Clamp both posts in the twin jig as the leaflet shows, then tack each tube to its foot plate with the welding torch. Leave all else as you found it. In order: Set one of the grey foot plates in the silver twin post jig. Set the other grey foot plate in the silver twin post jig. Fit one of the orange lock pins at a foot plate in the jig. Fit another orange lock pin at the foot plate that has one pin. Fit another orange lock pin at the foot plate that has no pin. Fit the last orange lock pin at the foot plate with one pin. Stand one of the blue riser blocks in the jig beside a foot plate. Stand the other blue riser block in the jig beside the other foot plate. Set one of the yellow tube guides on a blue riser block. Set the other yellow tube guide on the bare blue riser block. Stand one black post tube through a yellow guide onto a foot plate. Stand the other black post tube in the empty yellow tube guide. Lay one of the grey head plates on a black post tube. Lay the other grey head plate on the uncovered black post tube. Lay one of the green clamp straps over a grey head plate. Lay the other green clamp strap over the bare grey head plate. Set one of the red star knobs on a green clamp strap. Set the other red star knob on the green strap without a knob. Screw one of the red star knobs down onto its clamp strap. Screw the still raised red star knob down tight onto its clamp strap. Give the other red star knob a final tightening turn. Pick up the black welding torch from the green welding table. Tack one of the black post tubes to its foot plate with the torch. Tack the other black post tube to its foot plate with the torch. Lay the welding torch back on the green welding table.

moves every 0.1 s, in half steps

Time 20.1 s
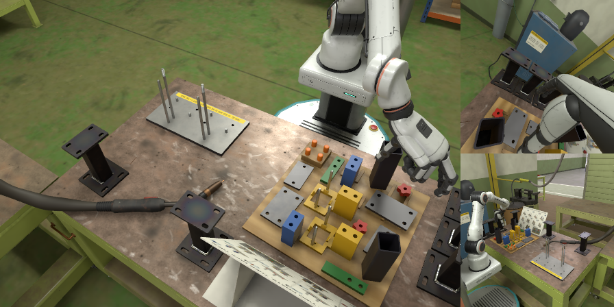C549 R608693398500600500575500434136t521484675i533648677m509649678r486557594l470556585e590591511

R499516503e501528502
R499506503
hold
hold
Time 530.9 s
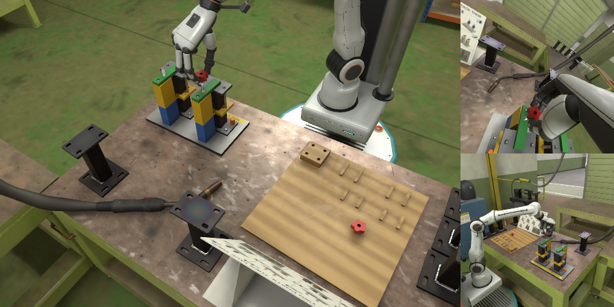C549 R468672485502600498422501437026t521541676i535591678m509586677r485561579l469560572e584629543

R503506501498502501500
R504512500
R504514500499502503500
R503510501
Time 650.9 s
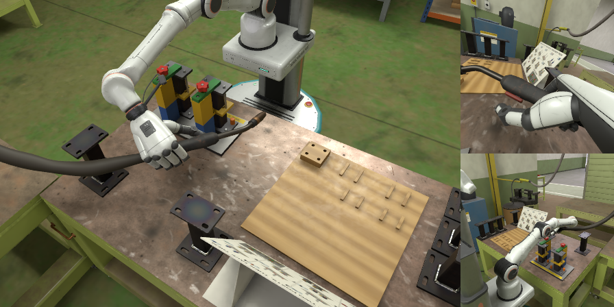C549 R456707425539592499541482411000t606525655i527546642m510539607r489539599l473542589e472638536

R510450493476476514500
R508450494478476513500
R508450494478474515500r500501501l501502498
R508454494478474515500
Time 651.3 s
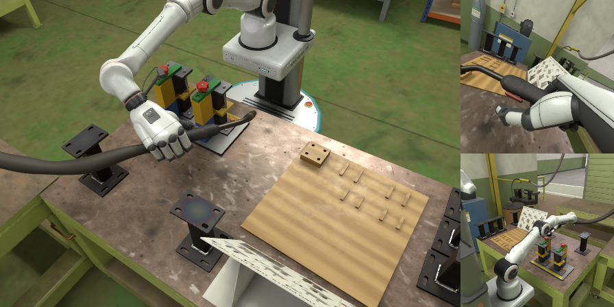C549 R457697422529595488560472425000t606525655i527546642m510539607r489539599l473542589e473635536

R506456495480474514500
R505458497480474514500
R504462503478474515500
R504468507478474515500m500500492
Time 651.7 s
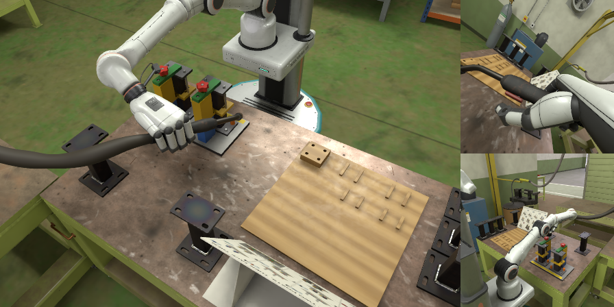C549 R458690420521595476576468443000t606525655i527546642m510539606r489539600l473542589e473635536

R500478513480478514500
R497494521486482512500r500502500
R498506528491488509500
R498516528
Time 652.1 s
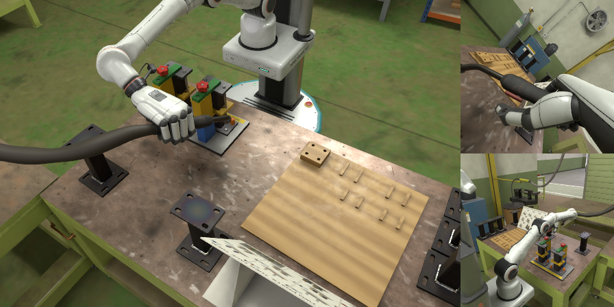C549 R457689423517592466585469458000t606525655i527546642m510539605r488540599l473542589e474630539

R498514523m500500494
R498506514i500498498
hold
hold
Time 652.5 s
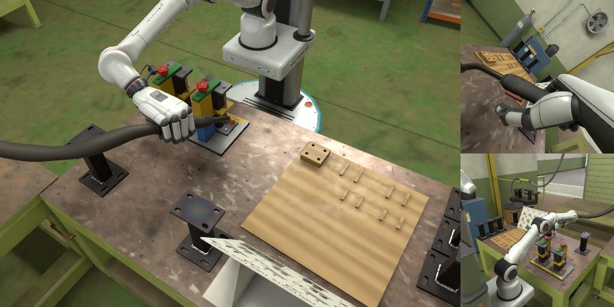C549 R456691426517592465585468458000t606525655i527546641m510539605r489540599l473542589e474628540

hold
hold
Rl500502498
hold
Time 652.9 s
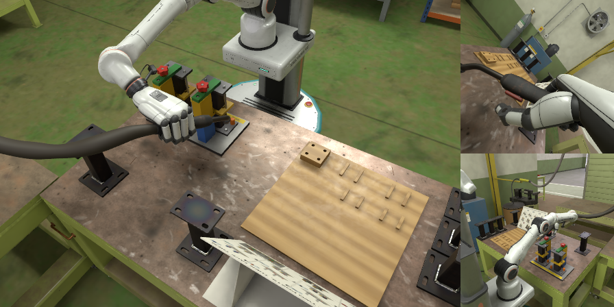C549 R456691426517592466585469458000t606525655i528546641m510539605r488540599l473542589e474628540

hold
hold
Rr501502500
hold
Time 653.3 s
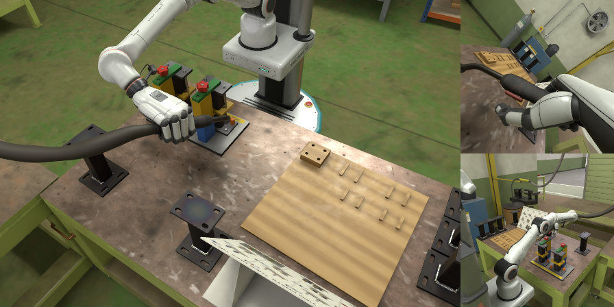C549 R456691426517592466585469458000t606525655i528546641m510539605r489540599l472542588e474628540

hold
hold
hold
hold
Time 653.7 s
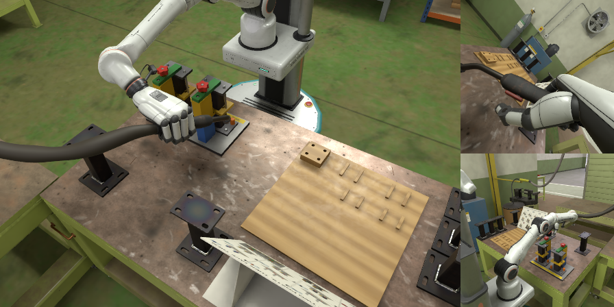C549 R456691426517592466585469458000t606525655i528546641m510539605r489540599l472543589e474628540

hold
Rm499500495
hold
hold
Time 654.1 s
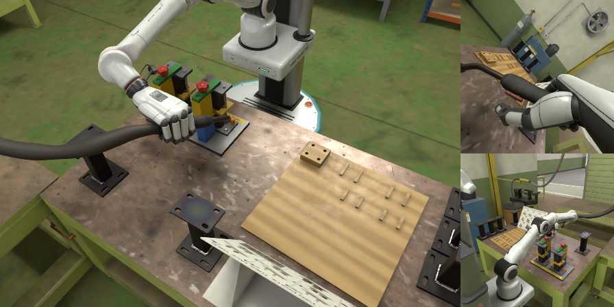C549 R456691426517592466585469458000t606525655i528546641m509539605r489540599l472543589e474628540

hold
hold
Rl501501497
Rm500500495
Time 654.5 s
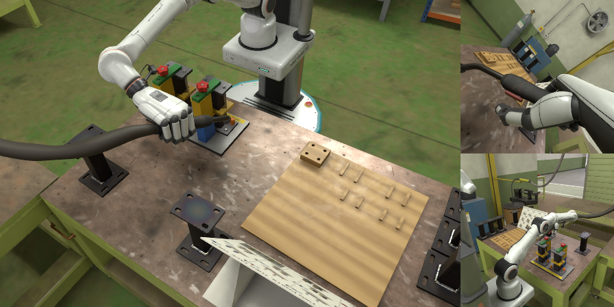C549 R456691426517592466585469458000t606525655i528546641m509539605r489540599l472542588e474628540

hold
Rl501502498
hold
hold
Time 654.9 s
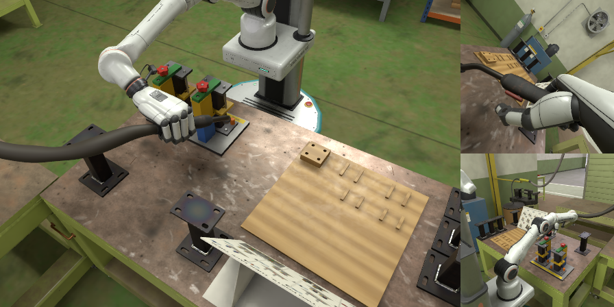C549 R456691426517592466585469458000t606525655i528546641m510539605r489541599l473542588e474628540

R499504516498498501500
R497514526496498502500
R495520531496500502500
R495520531496500502500
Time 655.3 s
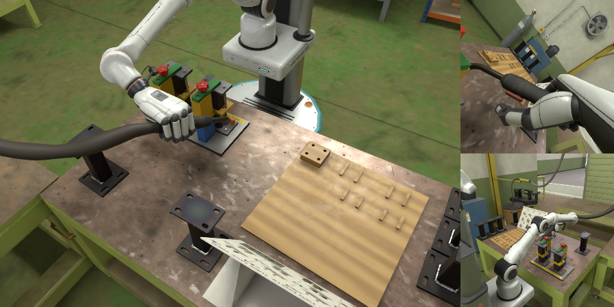C549 R456695429517591463585467459000t606525655i528546641m510539605r489541599l473543588e474624543

R492518524
R489516514
R490514507503498501500
R491512504i500497498m500500496r500501500
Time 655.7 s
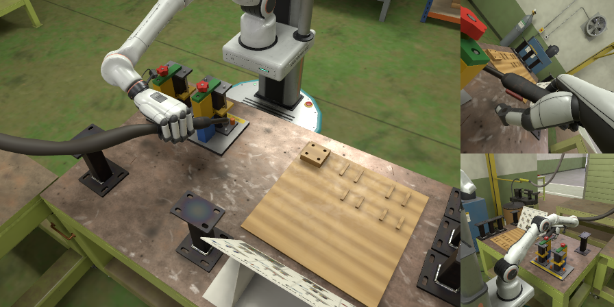C549 R454699432518591462585466459000t606525655i528547642m510539604r489541599l473543588e473624544

R491512504
R492510506i499496497
R495506507
R498502505i499496496m500500497
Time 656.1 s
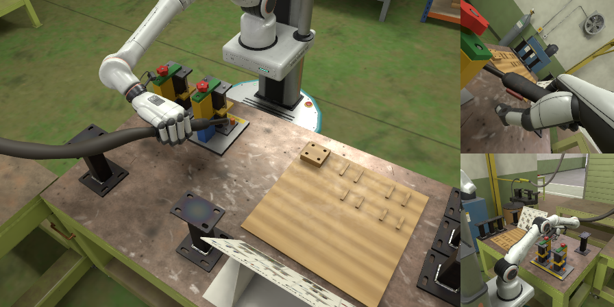C549 R452701432519591463584466458000t606525655i528547643m510539604r489541599l473543588e472626543

Rr500502500
hold
hold
Rm499500498
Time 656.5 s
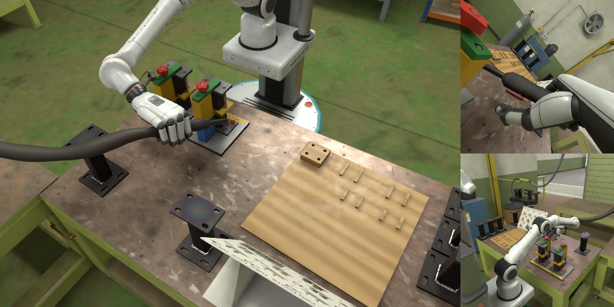C549 R452702432519591463584466457000t606525655i527547642m510539604r489541599l473543588e472626543

Rl499501497
hold
Rm500500498
Ri500496496
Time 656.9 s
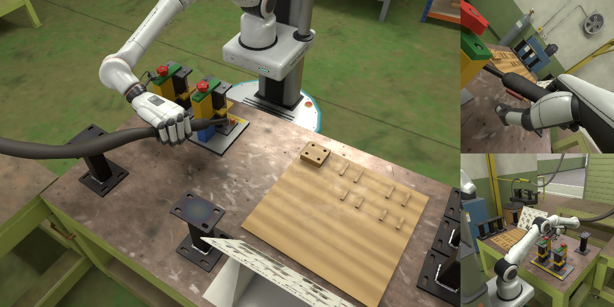C549 R452702432519591463584466457000t606525655i527547642m509539604r489541599l473542588e472626543

hold
hold
Ri499496497
hold
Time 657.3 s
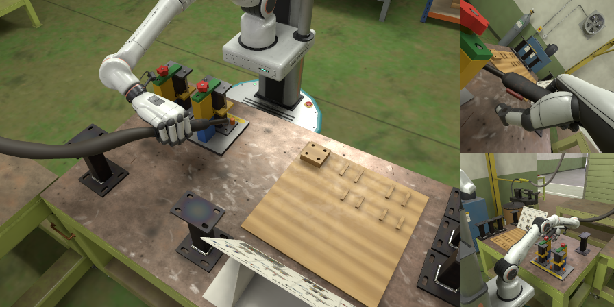C549 R452702432519591463584466458000t606525655i528547641m510539604r489541599l473542588e472626543

hold
hold
hold
hold
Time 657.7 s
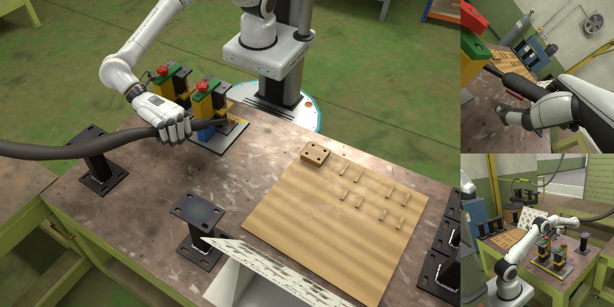C549 R452702432519591463584466457000t606525655i528547641m510539604r489541599l473542588e472626543

hold
Rm500501499
Ri500495496
hold
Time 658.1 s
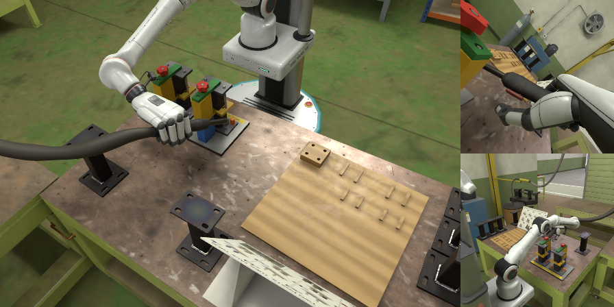C549 R452701432519591463584466457000t606525655i528547641m510539604r489541599l473542588e472626543

hold
Ri499495496
hold
hold
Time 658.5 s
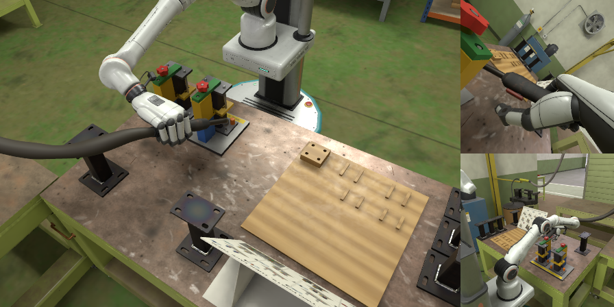C549 R452701432519591463584466458000t606525655i528547641m510539604r489541599l473542588e472626543

hold
hold
hold
hold
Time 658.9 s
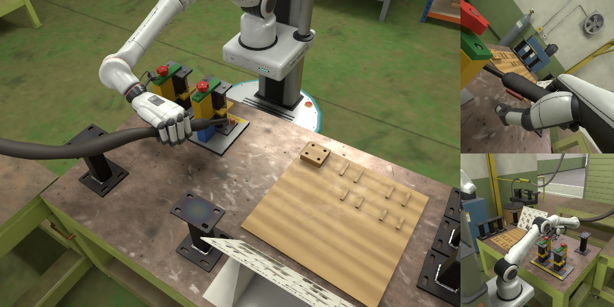C549 R452702432519591463584466457000t606525655i528547641m510539604r489541599l473542588e472626543

hold
hold
hold
Rr501501500
